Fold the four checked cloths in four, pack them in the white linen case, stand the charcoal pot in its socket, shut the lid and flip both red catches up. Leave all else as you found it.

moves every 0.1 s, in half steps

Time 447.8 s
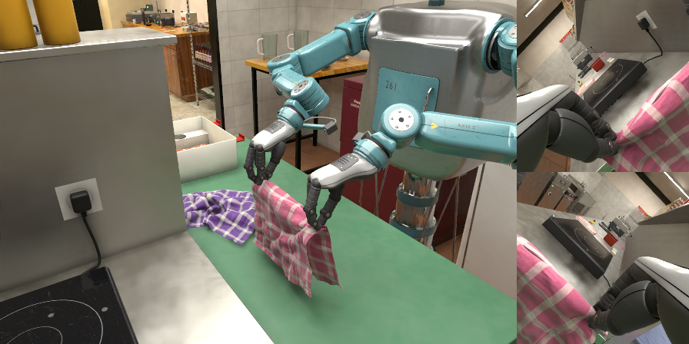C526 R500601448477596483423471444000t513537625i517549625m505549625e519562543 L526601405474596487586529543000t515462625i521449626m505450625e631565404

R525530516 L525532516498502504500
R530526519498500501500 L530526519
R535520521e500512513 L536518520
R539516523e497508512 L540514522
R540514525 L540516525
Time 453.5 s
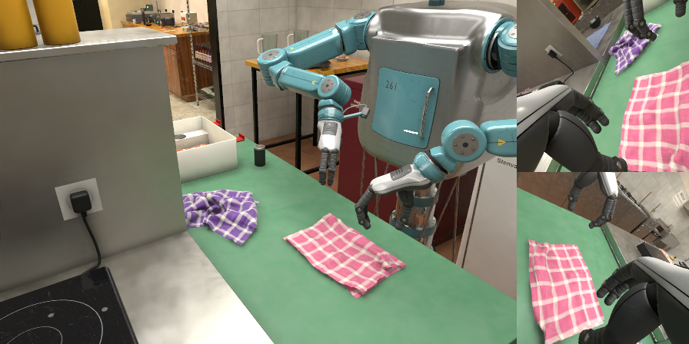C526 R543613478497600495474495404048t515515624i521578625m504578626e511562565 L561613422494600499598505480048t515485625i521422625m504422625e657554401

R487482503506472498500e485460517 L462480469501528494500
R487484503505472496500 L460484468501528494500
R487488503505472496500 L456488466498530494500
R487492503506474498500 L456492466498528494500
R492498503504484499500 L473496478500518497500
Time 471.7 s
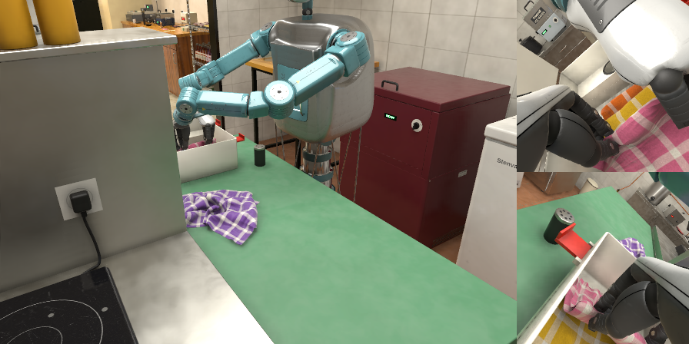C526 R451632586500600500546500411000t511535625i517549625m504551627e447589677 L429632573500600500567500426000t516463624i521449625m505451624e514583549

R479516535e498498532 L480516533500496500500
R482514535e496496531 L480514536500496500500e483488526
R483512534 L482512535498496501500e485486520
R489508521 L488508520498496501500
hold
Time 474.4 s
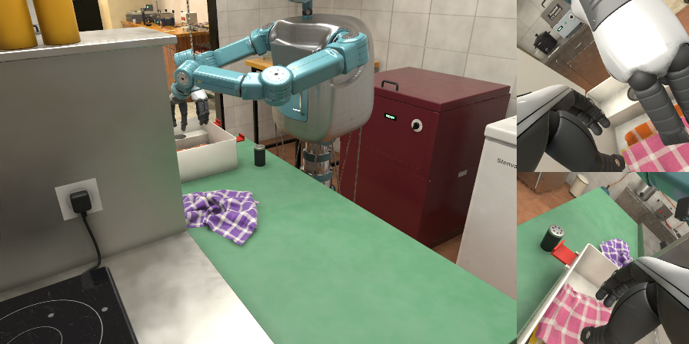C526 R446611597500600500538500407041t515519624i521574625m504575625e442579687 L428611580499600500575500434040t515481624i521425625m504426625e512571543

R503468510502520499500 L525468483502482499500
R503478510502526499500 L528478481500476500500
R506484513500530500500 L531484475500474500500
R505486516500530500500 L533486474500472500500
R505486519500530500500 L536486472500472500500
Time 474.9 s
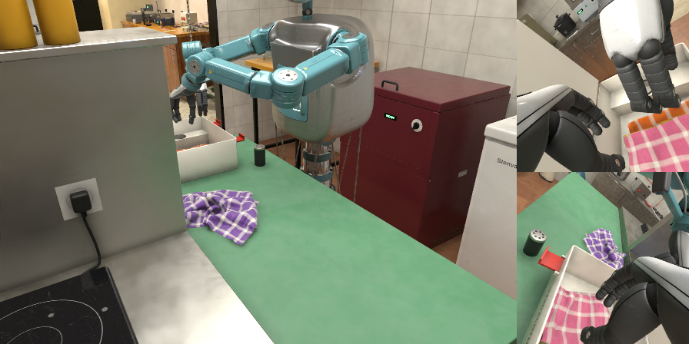C526 R447604600500600500515500401041t515519624i521574625m504575625e441577692 L435604574499600500587501451040t515481624i521425625m504426625e520570533

R506488521500530500500e501488527 L542488469502472499500
R509490524500530500500 L546490464502472499500
R509490524500528500500 L549492462499474498500
R510492525500528500500 L550492460499474498500
R509492528500530500500 L553492458502472499500
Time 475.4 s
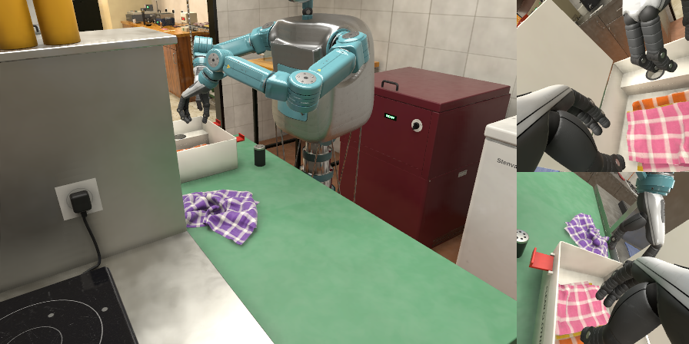C526 R449602606500600500488500401041t515519624i521574625m504575625e442575699 L448602565499600499597500475040t515481624i521425625m504426625e532571523

R509494531500530500500 L558494454502472499500
R510496533500530500500 L561496452500472500500
R512498534502528499500 L564498449499474498500
R510498533502526499500 L561498452499476498500
R508498519500518500500 L539500469502484499500
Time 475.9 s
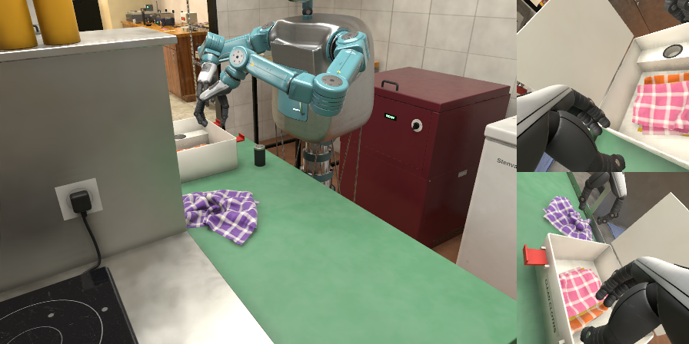C526 R452600615500600500463500407041t515519624i521574625m504575625e443574706 L464600552499600500600501499040t515481624i521425625m504426625e548571514

hold
hold
L497500500499500498500
R500500500
hold
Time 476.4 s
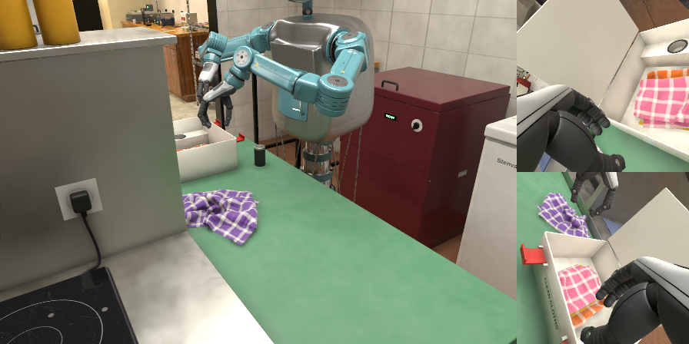C526 R452600616500600500460500409041t515519624i521574625m504575625e443574706 L465601551500600500600500502040t515481624i521425625m504426625e549571513

L500500500
B500501500
B500506500
B500514500
B500525500
B501535499
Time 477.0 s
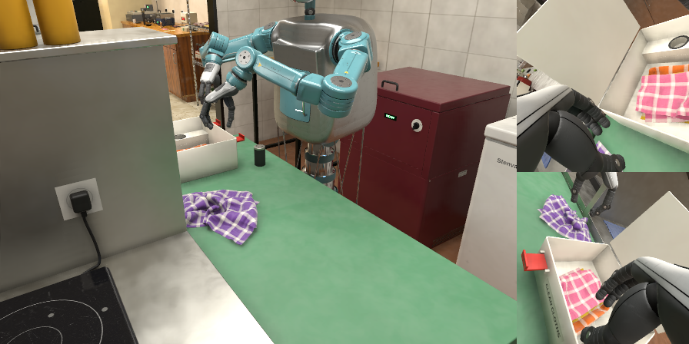C526 R455601611500600499460499408041t515519624i521574625m504575625e447574701 L468601546500600500600500502040t515481624i521425625m504426625e552571508

B501544499
B501551499
L502500499 B500557500
B500562500
B501565499
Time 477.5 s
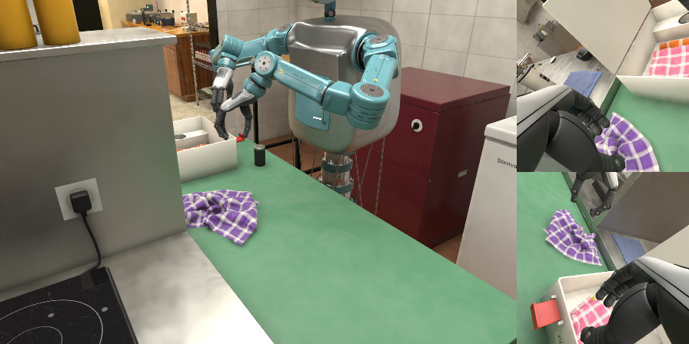C526 R470600586500600500460500409041t515519624i521574625m504575625e461574676 L483601521500600500600500502040t515481624i521425625m504426625e567571483

B501566499
B501565499
B501563499
B501560499
B501554499
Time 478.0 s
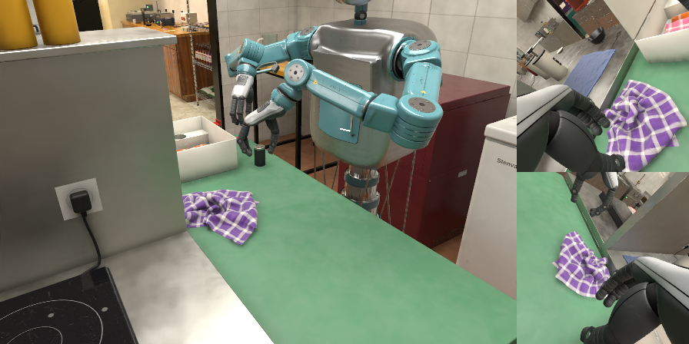C526 R488600555500600500459500409041t515519624i521574625m504575625e480574645 L501601490500600500600500501040t515481624i521425625m504426625e584571452

B501547500
B500540500
B500531499
B500521499
B500511500
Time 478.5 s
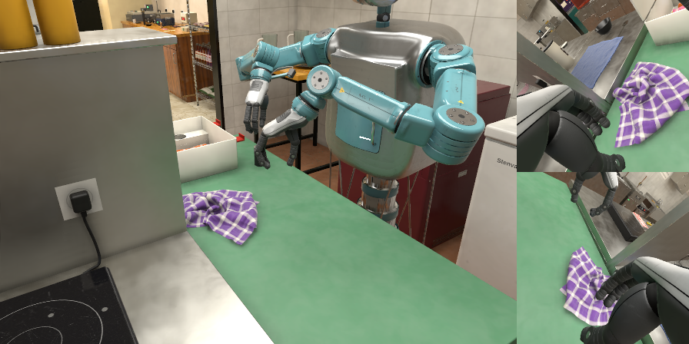C526 R498600537500600500459500409041t515519624i521574625m504575625e490574628 L511601472500600500600500501040t515481624i521425625m504426625e594571434

hold
hold
hold
hold
hold
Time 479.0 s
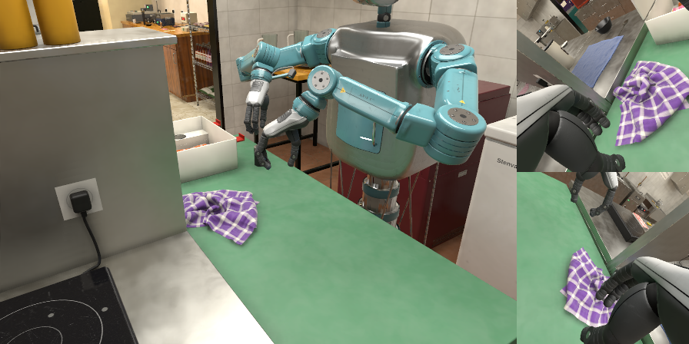C526 R498600537500600500459500409041t515519624i521574625m504575625e490574628 L511601472500600500600500501040t515481624i521425625m504426625e595571434

R500494500 L500494500e500504503
R501480502e509500495 L501478502e499506511
R501462502e514496492 L501462502e498500520
R501454502e515486490 L501454502e497494522
R500456500e514480492 L500458500e497490522
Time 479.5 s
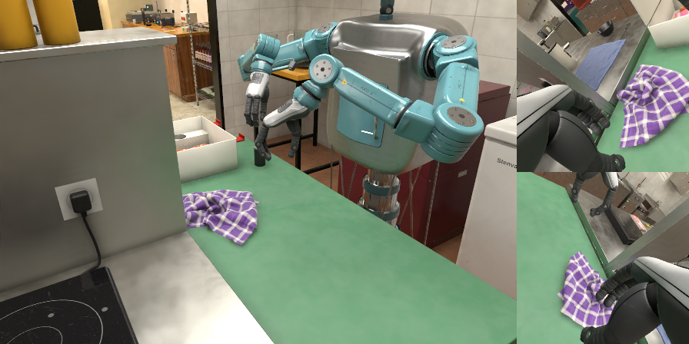C526 R498593537500600500459500409041t515519624i521574625m504575625e492572626 L511593472500600500600500501040t515481624i521425625m504426625e594571437

R499468498e516484495 L499468498e500492523
R499486498e513498494 Le499504518
Re506506495
hold
hold
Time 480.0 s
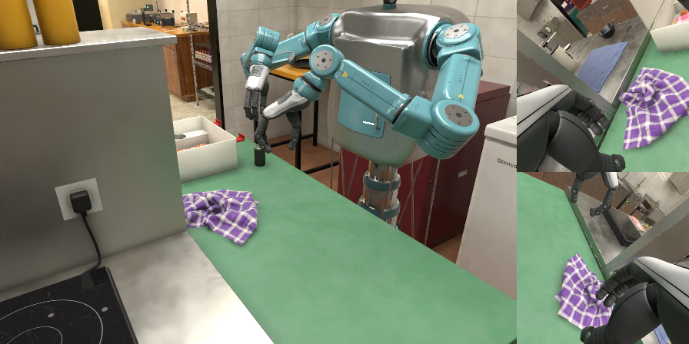C526 R498589537500600500459500409041t515519624i521574625m504575625e495571625 L511590472500600500600500501040t515481624i521425625m504426625e594571441

L500498500
hold
R499506496500504500500t500505500i500496500m500495500 L495506497500502500500t500495500i500505500m500505500
R499524483500516500500t500511500i500491500m500490500 L480524488500506500500t500489500i500510500m500510500
R502540473500526500500t500512500i500489500m500488500 L467540480500510500500t500488500i500512500m500512500
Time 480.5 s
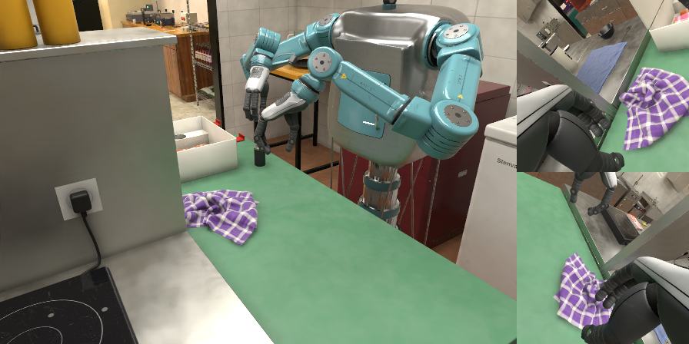C526 R498591536500600500455500411032t515523624i521570625m504570625e495573623 L509591471500600500600500499031t515476624i521430626m504430625e594571441

R502546468500530500500t500511500i500489500m500489500 L463546479500512500500t500489500i500511500m500508500
R501546469500530500500t501502499i500498499m500499499 L464546480500514500500t501496499i500503499m500502499
R502546470500530500500t500499500i500499500m500499500 L466544483500514500500t500501500i500502500m500501500
R502544470500530500500t500503500i500497500m500497500 L468544482501512502500t500501500
R502544470501530502500t500503500i500497500 L469546484500512503500t500494499i500505499m500503500
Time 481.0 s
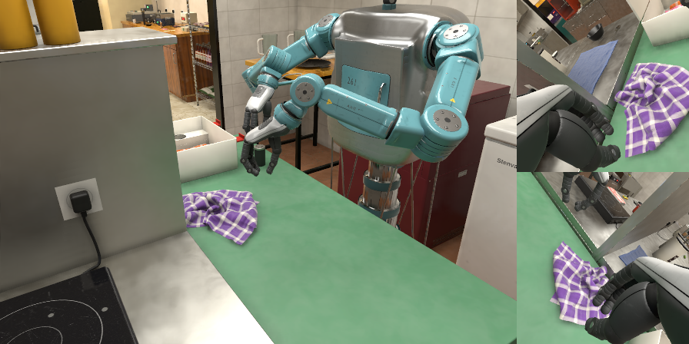C526 R499603528500600500432500427015t515531624i521562625m504561625e498581612 L500603466500600500599500488015t515469624i521439626m504438625e591574444

R501546472500530503500t500504500i500496500 L472546484498512501500t500500501i500502500m500501500
R501546472498528501500t500506498i500496499m500498499 L473544485500512500500t500499500i500501500m500501500
R501546472500528500500t500499500i500500501m500499500 L474544487500512500500t501494498i500505499m500503499
R501544472500530500500t500501500i500499500m500499500 L476546489500512500500t500499500i500499500m500501500
R501546472500530500500t501506498i500496498m500497499 L477546490498510501500i500498500
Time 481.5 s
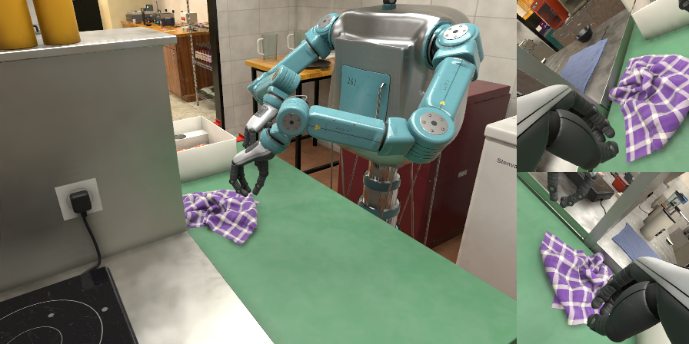C526 R499616520500600500415500448008t515535624i521558625m504558625e503589601 L493616462501600500597500476006t516463623i521444625m504441625e586577448

R499546473500530500500t500498501i500499500m500501500 L478544492500510503500
R500546474500530500500t500498501i500502501 L481546492500510500500
R500544474498530501500 L481546492500510500500
R500544474498528501500e523512461 L481544495500508500500
R499546476500528500500 L483544495500508500500
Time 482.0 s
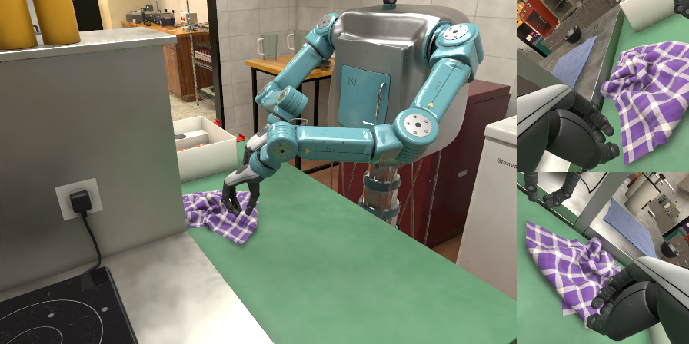C526 R499628513500600500404500473008t515535624i521558625m504558625e510594591 L488628460500600500595500468010t515466624i521441625m504441625e581579453

R498538478500524500500 L488538497498508501500
R500522487500514500500 L493522498
hold
hold
hold
hold
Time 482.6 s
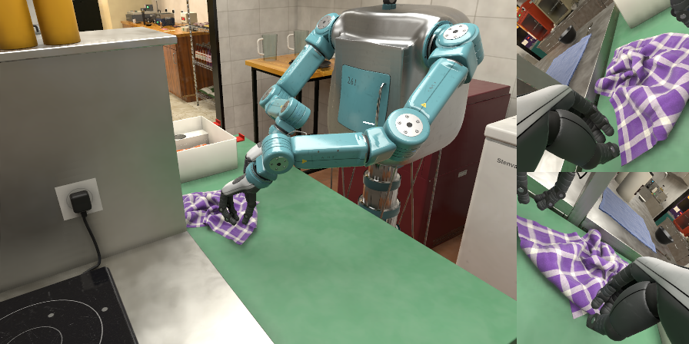C526 R499633510500600500401500484008t515535624i521558625m504558625e513595586 L486633460500600500593500464010t515466624i521441625m504441625e578579456

R499516498 L498514501
R499530498 L497530502502500499500
R499538498 L497538502
R499538498 L497538500
R500538497 L498538501
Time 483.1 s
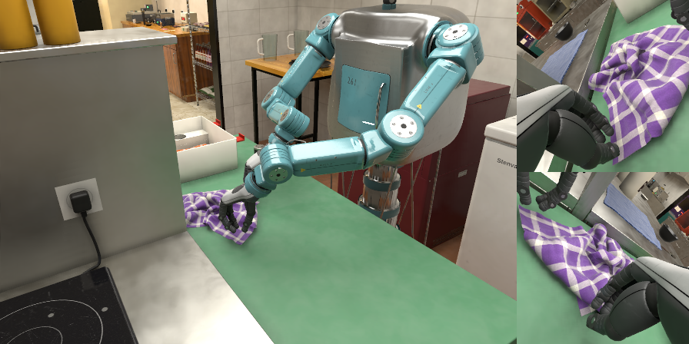C526 R498640509500600500401500484008t515535624i521558625m504558625e515597587 L485640460500600500593500464010t515466624i521441625m504441625e576581460

R500536497 L498536501
R500524497 L498522501
L500508500
hold
hold
R498500501 L500502500
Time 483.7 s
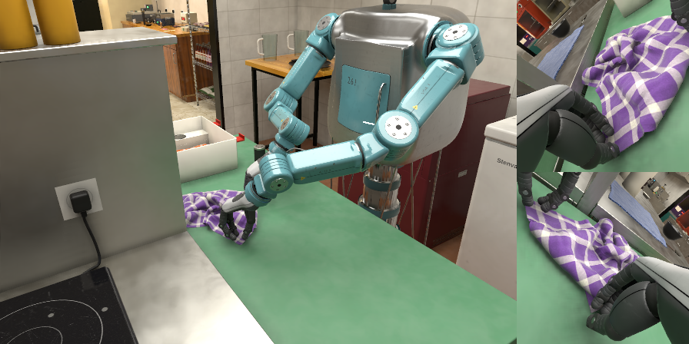C526 R498645509500600500401500484008t515535624i521558625m504558625e517598587 L485645460500600500593500465010t515466624i521441625m504441625e575582462

R498502501
R500504500 L500504500
R500506500 L500504500
R500506500 L500504500
R500506500 L500504500
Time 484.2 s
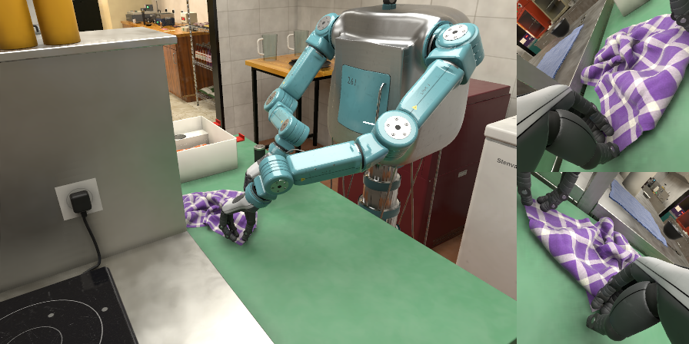C526 R498646509500600500401500484008t515535624i521558625m504558625e517599587 L485646460500600500593500465010t515466624i521441625m504441625e575582462

L500504500
R500506500 L500506500
L500506500
L500506500
hold
hold
